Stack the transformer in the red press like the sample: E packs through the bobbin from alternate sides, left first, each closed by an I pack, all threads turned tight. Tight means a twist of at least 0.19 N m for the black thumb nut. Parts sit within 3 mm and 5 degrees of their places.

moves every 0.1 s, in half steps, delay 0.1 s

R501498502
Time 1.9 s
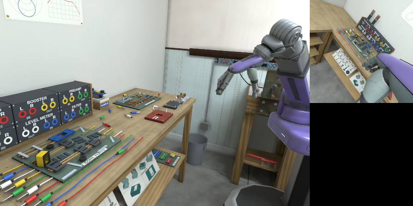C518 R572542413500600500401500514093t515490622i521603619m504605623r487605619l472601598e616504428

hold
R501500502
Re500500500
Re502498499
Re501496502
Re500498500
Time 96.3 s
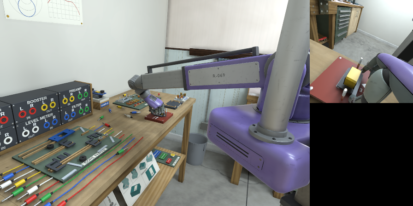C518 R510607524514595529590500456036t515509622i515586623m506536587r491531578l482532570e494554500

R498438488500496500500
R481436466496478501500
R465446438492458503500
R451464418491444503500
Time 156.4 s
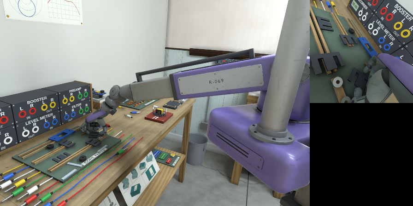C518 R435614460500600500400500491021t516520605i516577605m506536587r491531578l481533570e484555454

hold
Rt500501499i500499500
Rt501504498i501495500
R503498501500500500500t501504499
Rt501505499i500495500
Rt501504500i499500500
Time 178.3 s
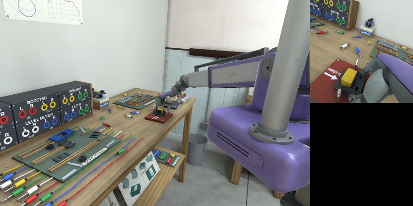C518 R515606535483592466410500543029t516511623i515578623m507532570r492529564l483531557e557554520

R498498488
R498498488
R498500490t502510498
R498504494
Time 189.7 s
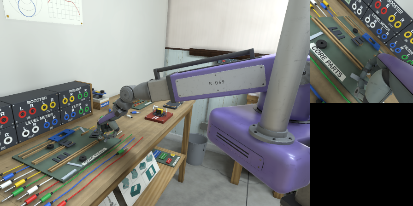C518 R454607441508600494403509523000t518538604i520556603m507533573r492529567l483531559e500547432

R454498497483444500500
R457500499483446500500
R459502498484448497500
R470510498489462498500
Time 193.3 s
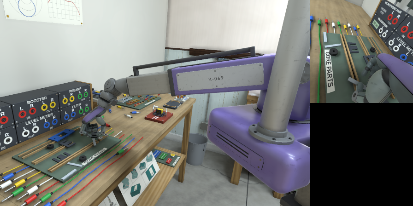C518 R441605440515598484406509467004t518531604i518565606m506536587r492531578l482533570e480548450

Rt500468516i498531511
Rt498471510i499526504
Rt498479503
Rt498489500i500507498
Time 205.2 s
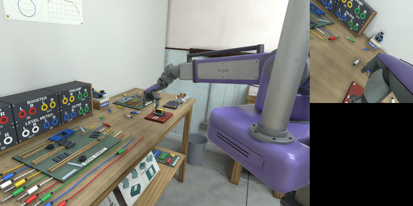C518 R495591510499600498410500543035t515510622i515585623m506536587r491532578l482532570e538537484

R415500414508500497500
R415498414508500497500
R418498415508500497500
R418498415508500497500
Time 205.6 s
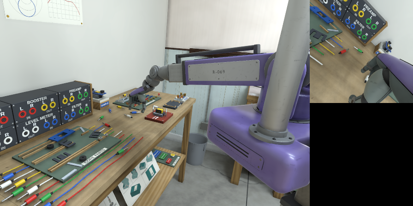C518 R478591494502600503410500543037t515509622i515586623m506537587r491532578l482532570e523536468

R419498417508500497500
R416498416508500499500
R419498417508500499500
R418498415506500498500
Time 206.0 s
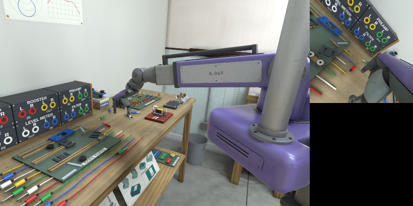C518 R461591478504599509410500544037t515509622i515586623m506537587r491532578l482532570e508536453

R418498415506500498500
R418498415508500497500
R418498415508498497500
R417498418508500497500
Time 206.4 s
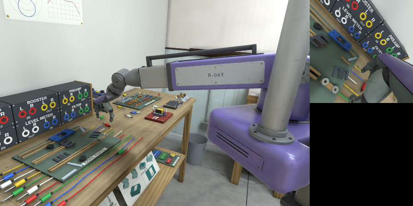C518 R444591462507599514410500544037t515509622i515586623m506537587r491532578l482532570e492537438

R417498418508500497500
R416498416508500497500
R419504417508500497500
R422512420506500498500
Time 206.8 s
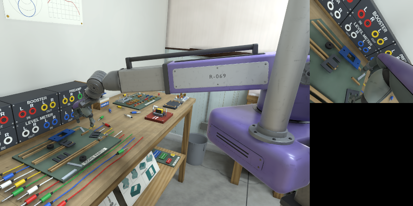C518 R427591446510598520410500544037t515509622i515586623m506537587r491532578l482532570e475537423

R435528432506500498500
R452544449
R473552472
R489550487500498500500
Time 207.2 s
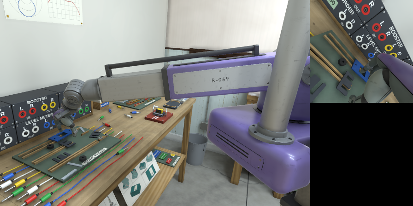C518 R414598434511597523410500544037t515509622i515586623m506537587r491532578l482532570e461542411

R499532496
R502516499
hold
hold
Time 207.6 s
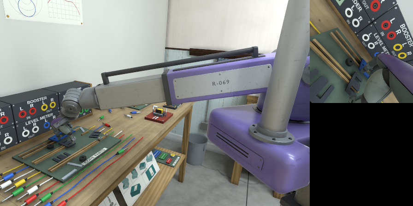C518 R413604433511597523410500544037t515509622i515586623m506537587r491532578l482532570e459549409

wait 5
R501508504
R501520504
R501526504
R503524501
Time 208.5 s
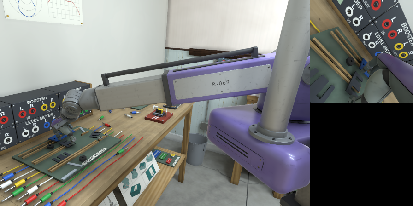C518 R413606433511597523410500543037t515509622i515586623m506537587r491532578l482532570e459550410

R503514501
hold
hold
Rt501504500i500494500
Rt501505500i500493500
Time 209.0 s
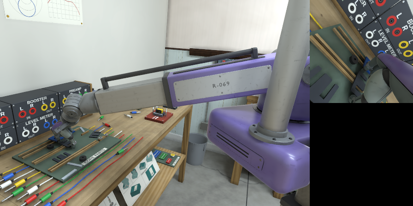C518 R413609433512597523410500543037t514509622i515586623m506537587r491532578l482532570e459553410

Ri500493500
Ri500493500
Rt501502500i500496500
Rt501507499i500493500m500499497r500499497l501500498
Rt501510499i501491500m500498496r500499496l502499496
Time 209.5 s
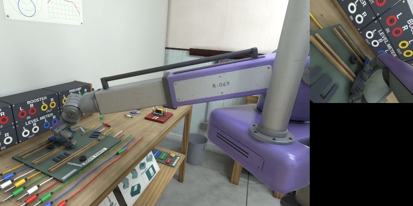C518 R413609433512597523410501543032t514510622i515579623m506537586r491532578l482532570e458553410

Rt501509499m500498496r500499496
R501492502t501510498i501489499m500498496r500499496l502499496
R501478502m500498496r500499496l501499496
R501464502t500510499m500499496r500499496l501499496
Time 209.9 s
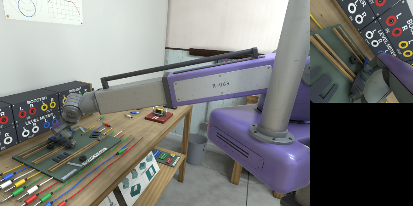C518 R413609434512597523410501543029t515512622i516579623m506534581r492530574l483531565e458553410

R502460499t500508499m500499496r500499496l501500496
R502468499m500499496r500499496l501500497
Rt500509499m500499496r500499496l501500497
Rm500499496r500499496
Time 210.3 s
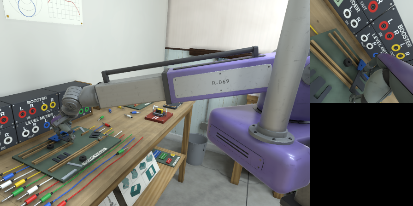C518 R413602434511597523410500543029t515512622i515579623m507533576r492529569l484530560e459547410

R503498501m500499496r500500496l500501498
hold
R503494501m500500497r500500497l500501499
R506476504
R512456510
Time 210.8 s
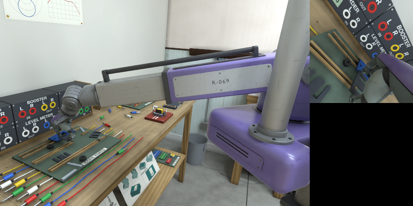C518 R413602434511597523410500543028t515512622i515579623m507532571r492529565l483531557e459547410

R534448530
R555450552
R574468569
R581482575
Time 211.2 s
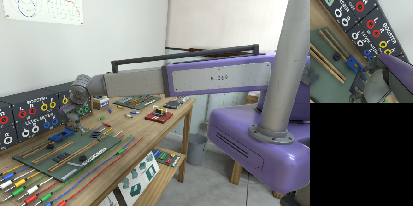C518 R421593441511597523410500543028t515512622i515579623m507532570r492528565l483531556e465539414

R583494576502502499500
R581496577
R582498579
R584498578
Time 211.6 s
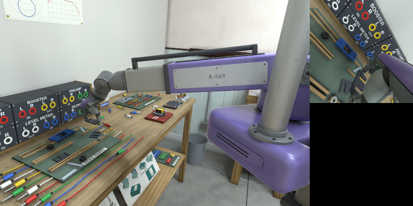C518 R437591455511597523410500544028t515512622i515579623m507532570r492528565l483531556e480537426

R584498578
R583498576499500498500
R583498576t499509498m500501500r500501498
R583498576
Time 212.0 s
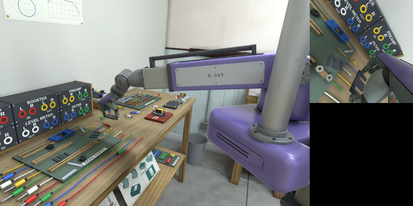C518 R454591470512597523410500544028t515512622i515579623m507532570r492528565l483531556e495537438

R584498578502500499500
R584498578
R584498578
R583498576
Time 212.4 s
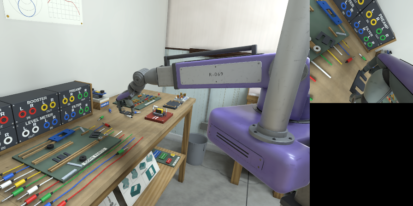C518 R471592485512597523410501544028t514512622i515579623m507533570r492529564l483531556e510537449

R583498576
R584498578
R584498578501500497500
R583500576
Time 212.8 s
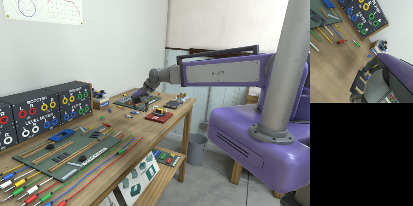C518 R487592500512597523410501544028t514512622i515579623m507533570r492529564l483531556e524537461

R580506573
R574516569
R561532557
R544546539
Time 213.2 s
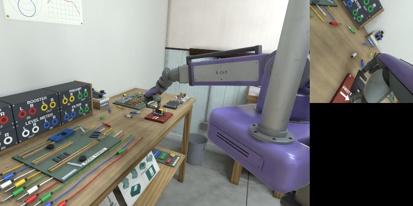C518 R502594514513596523410501543028t514512622i515579623m507533570r492529564l483531556e536538473

R525550521
R512542510
R505524502
hold
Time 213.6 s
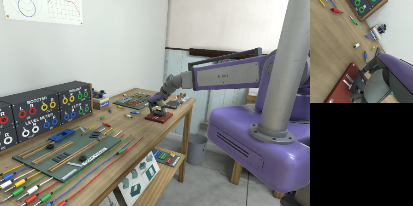C518 R507603519513596524410501543028t514512622i515579623m507533570r492529564l483531556e540546478

R501500497
hold
hold
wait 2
R503500503502502499500
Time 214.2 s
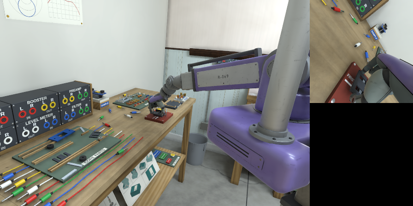C518 R507604518513596524410501544028t514512622i515579623m507533570r492529564l483531556e540547477

R506502506502504499500
R507502508502504499500
R508500510
R507498512
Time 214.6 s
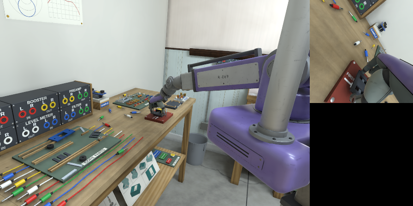C518 R508605520514596524411501545028t514512622i515579623m507533570r492529564l483531556e540547478

R507498512
R507498512
R508498510
R508498510
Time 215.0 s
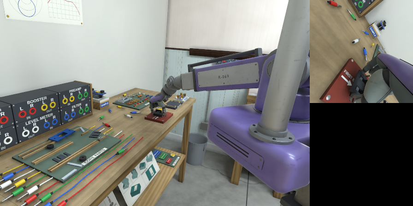C518 R509605522514596524411501545028t514512622i515579623m507533570r492529564l483531556e541548480

R508498510
R506498511
R506498511
R508498510
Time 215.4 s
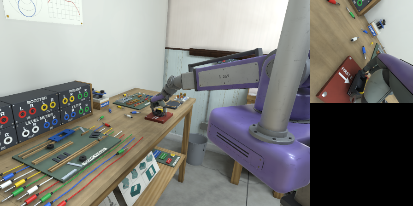C518 R510605524514596525411501545028t514512622i515579623m507533570r492529564l483531556e542548482

R508498510
R508498510
R505502507
R503506503t501506499i501490500
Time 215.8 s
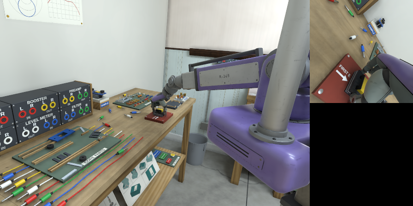C518 R511605526514596524411501545028t514513622i515579623m507533570r492529564l483531556e543548484

Rt500502500i500496500r500500499
Rt500499500i500500499r500500501
Ri500501500r499500500
Rt500499500r500500499
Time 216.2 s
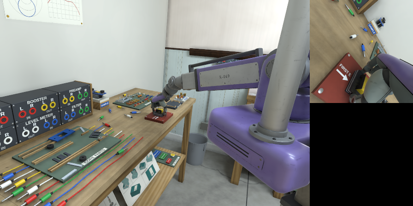C518 R511606526514596524411501545030t514511622i515581622m507533570r492529564l483531556e543549484

Ri500501500r500500499
Rt500497500i500502500
Rt499495500i500503500
hold
Rt499496499i500503500
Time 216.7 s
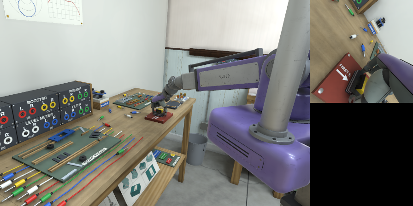C518 R511606526514596524411501546034t515509622i515583623m507533570r492529564l483531556e543549484

hold
hold
Rt499498500m500502513r499502511l499500510
Rt500503500m500504517r499502514l499501514
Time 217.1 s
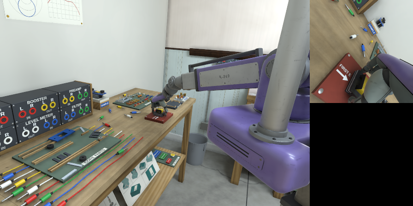C518 R511606526514596524411501546038t515506621i516586623m507533570r492529564l483531556e543549484

hold
hold
R501488497i500496500m500500501r500501500
R501476496t500505500i500492500m500499497r500499497l501500498
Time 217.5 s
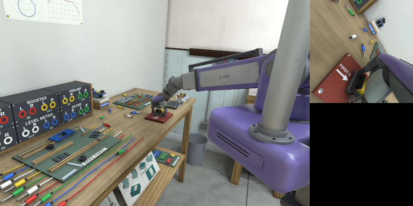C518 R511606526514596525411501545037t515508622i516586623m507536587r492531578l482532570e543549484

R500464494t500508500i500490500m500498496r500499496l502499496
R499458492t500500501i500504500m500500501r500500501l500500501
R500456494i500504500r500501502
R501462497t500496500i500505500
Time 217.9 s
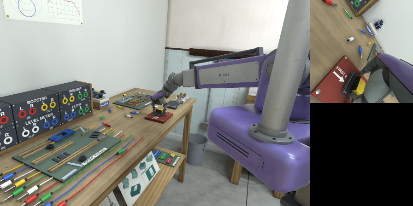C518 R511600525514596525411501545028t515514622i516579623m507535584r492531576l483531567e543544483

R502478499i500503500
R502490499
R502498499
hold
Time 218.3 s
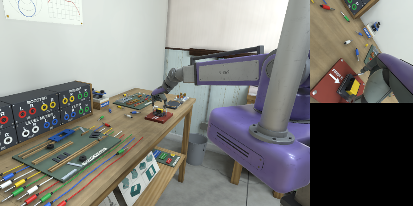C518 R510595525514596524411501546035t515510622i516585623m507536587r492532578l482532570e543540482

hold
hold
hold
R502500499
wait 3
Rt500499500i500501500
Rt499495501i499506499
Rt500489501i500512498
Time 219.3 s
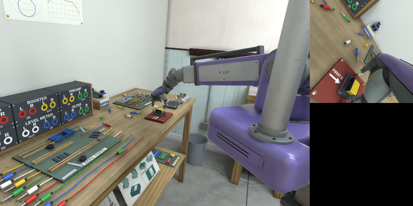C518 R510595525514596524411501545036t515509622i516586623m507536587r492532578l482532570e542540482

Rt500488501i500515497
Rt500487500i500512497
Rt500490499i500507498
hold
